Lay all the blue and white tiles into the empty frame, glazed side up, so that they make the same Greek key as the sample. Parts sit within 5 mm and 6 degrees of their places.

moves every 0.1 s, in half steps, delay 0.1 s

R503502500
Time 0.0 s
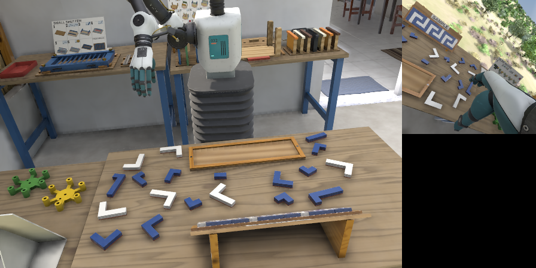C531 R446605512500600500494500400096t515488623i521606624m504606625r487607622l472604602e422519605

Rm500498500
R502500501i498500500m500481499r500489501l500498501
R502500501i496500500m500456485r500458494l502476507
Ri495500500m502446462r502437467l506446496
Rm502461457r503451448l507440468
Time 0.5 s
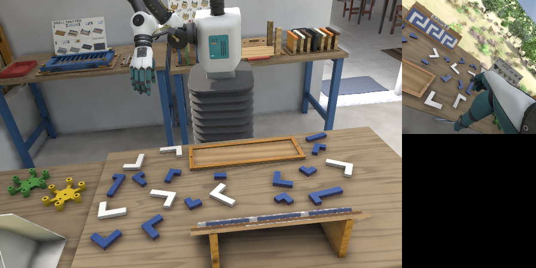C531 R446605512500600500494500400085t515488623i518605624m504570616r487575619l473587608e422519605

Ri498500500m502484471r502479458l505464455
Rl501490466
Rm500499494l500501485
Rm500500495r500500498
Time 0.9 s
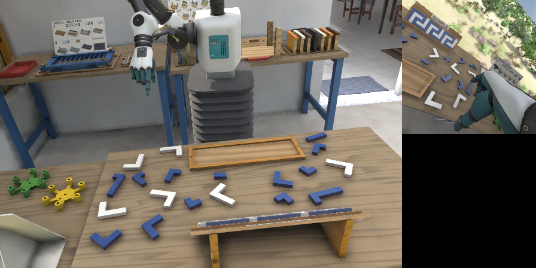C531 R446605512500600500494500400072t515488623i515605624m506544579r490539571l479538566e422519605

R502496501r500500498l500501497
R503484503r500500498e500486503
R503470503r500500498e497470503
R502458501497500500500e496458502
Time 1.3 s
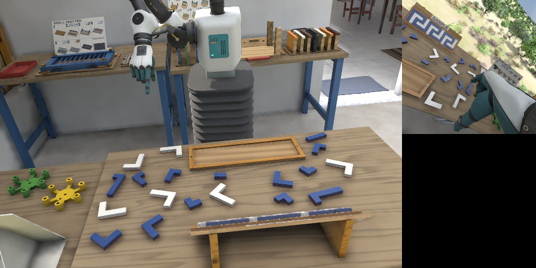C531 R446603513500600500495500400072t515488623i515606624m506544574r490539568l478539560e423518606

R502452501r500501499l501500500e505454507
R500448503r500501499e507454511
R502446504497500500500e501454514
R503448505e497456513
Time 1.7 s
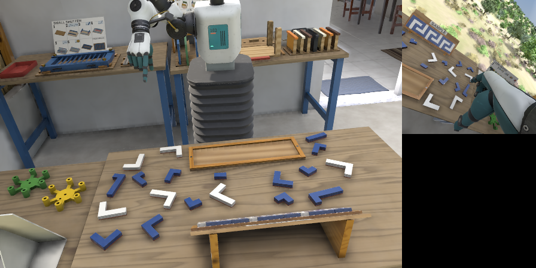C531 R445592513500600498495498400072t515488623i515606624m506544574r490540567l479539560e424508607

R503448505497500500500e497456513
R503450505e498458511
R503450505e498458511
R502448504499500502500e497456510
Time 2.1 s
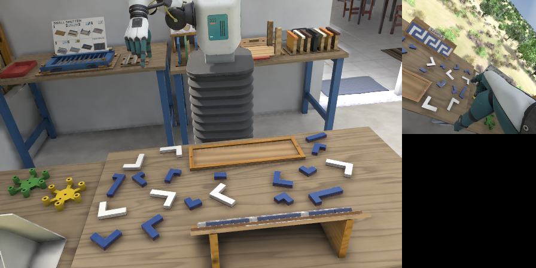C531 R445580514500600496495496400072t515488623i515606624m506544574r490540567l479539560e424498610

R503448503499500502500e498456509
R503452503e498456506
R504464501500500500500e487462500
R503478500e484478497
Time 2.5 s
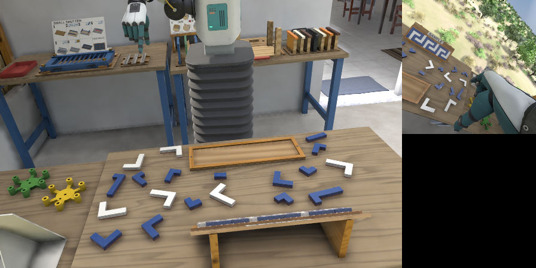C531 R445568515500600495495495400072t515488623i515606624m506544574r490540567l479539560e424487612

Re490494499
hold
hold
hold
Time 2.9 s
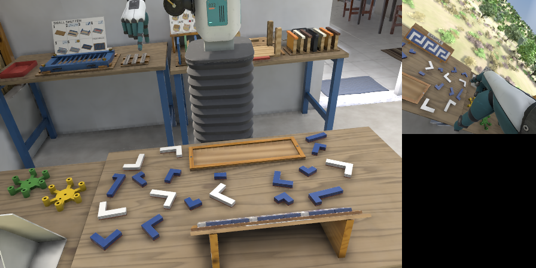C531 R445567515500600495495495400072t515488623i515606624m506544574r490540567l479539560e422484611

hold
B500501501
R503500500 B500504509
B500510521
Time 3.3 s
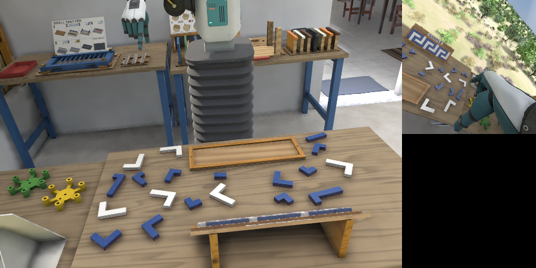C531 R446567515500600495495495400072t515488623i515606624m506544574r490540567l479539560e423484611

B499516533
B498521544
B498526555
B498530564
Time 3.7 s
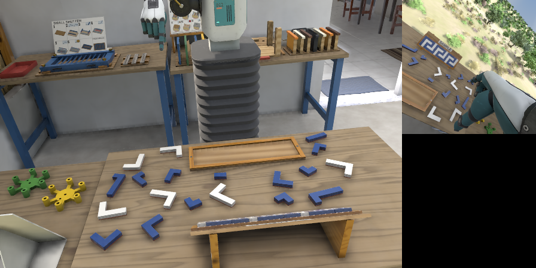C531 R466567508501600495506495400072t515488623i515606624m506544574r490540567l479539560e431484603

B497533570
B497534573
B497535575
B497535574
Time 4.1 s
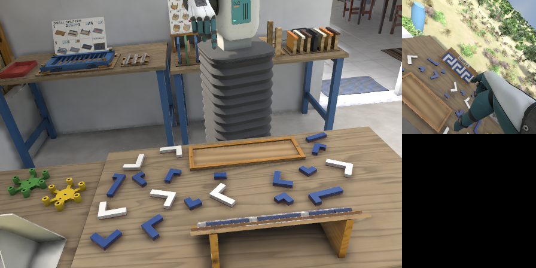C531 R501567502501600495525495403072t515488623i515606624m506544574r490540567l479539560e450484587

B497534570
B497531566
B497528559
B498523549
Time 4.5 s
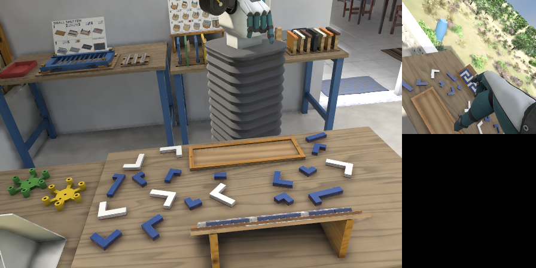C531 R542567503502600496545495411072t515488623i515606624m506544574r490540567l479539560e474484575

B499518538
B500512526
B500506513
hold
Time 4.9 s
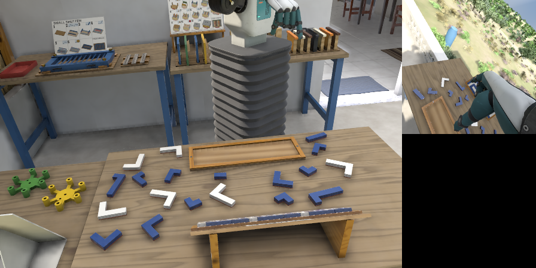C531 R565567508503600496556495417072t515488623i515606624m506544574r490540567l479539560e488484571

hold
hold
hold
hold
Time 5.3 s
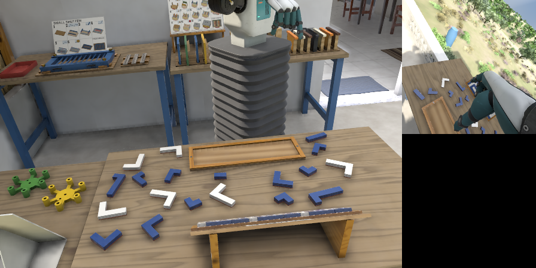C531 R564567507503600496556495417072t515488623i515606624m506544574r490540567l479539560e488484570

hold
hold
hold
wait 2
R501500498
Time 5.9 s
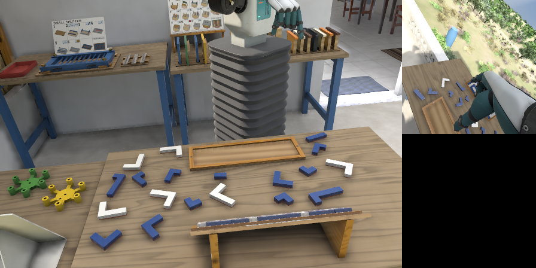C531 R565567508503600496556495417072t515488623i515606624m506544574r490540567l479539560e488484571

R500500497498498499500
R500500494498496499500
R497500492498496499500
R496498489497496497500
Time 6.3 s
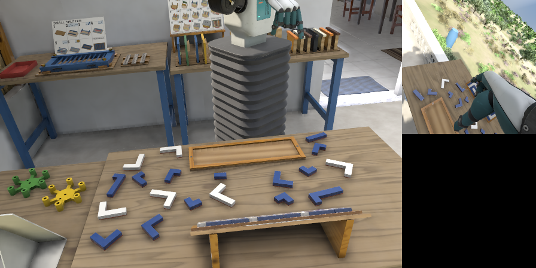C531 R564566506504600496558494419072t515488623i515606624m506544574r490540567l479539560e486485569

R495498488496496499500
R493500486496496499500
R495500485495494496500
R492500482495494496500
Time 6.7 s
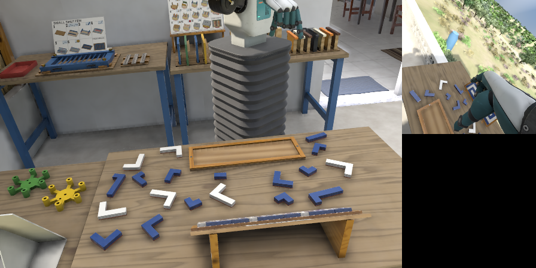C531 R563566503506600493560491421072t515488623i515606624m506544574r490540567l479539560e481490567

R490502481494494498500
R488504480494494498500
R488504477494494498500
R485506474493494496500
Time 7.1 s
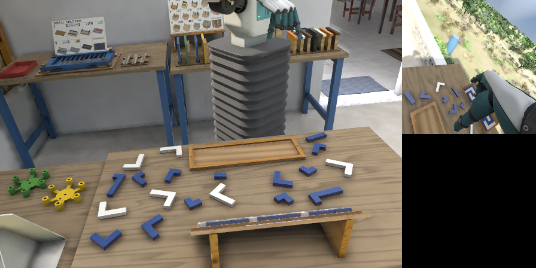C531 R560566498509599489564486424072t515488623i515606624m506544574r490540567l479539560e473498562

R484510476493494496500
R484512473493494496500
R482514472493496496500
R482518472494496498500
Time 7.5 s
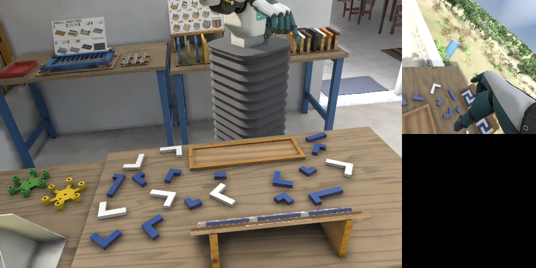C531 R556568492512598485566480428072t515488623i515606624m506544574r490540567l479539560e465511558

R479524472494496498500
R479528472494496498500
R481532473493496496500
R481536473494496498500
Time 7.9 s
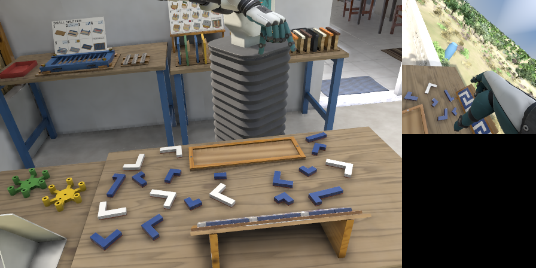C531 R551573485515597481568476431072t515488623i515606624m506544574r490540567l479539560e459527554

R482542474496498499500
R484546476494498500500
R487552478494496500500
R487558481e502608501
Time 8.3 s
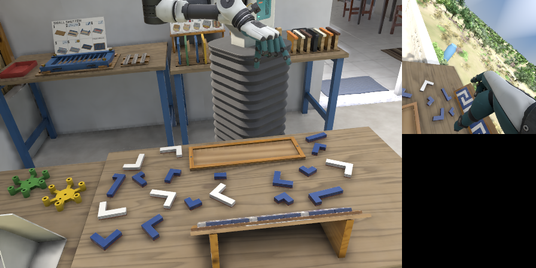C531 R547582480517596478569472433072t515488623i515606624m506544574r490540567l479539560e455548552

R490562484497498500500e510616503
R495566488
R499570492499496502500
R504574495502496501500
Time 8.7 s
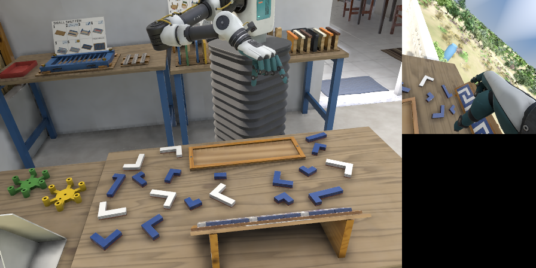C531 R545596476517596476571471435072t515488623i515606624m506544574r490540567l479539560e457570553

R508574499502496501500
R513576503503496503500
R516574506503496503500
R517570504
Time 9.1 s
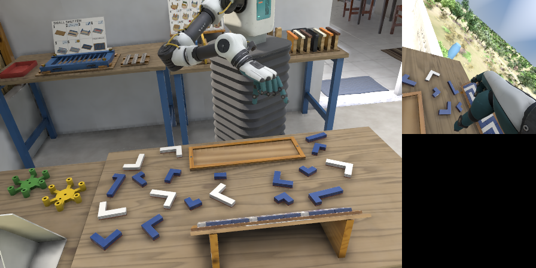C531 R546610476517596478573473437072t515488623i515606624m506544574r490540567l479539560e465592556

R518566500502500504500
R521560494500500506500
R525556492500500506500
R528554495503502505500
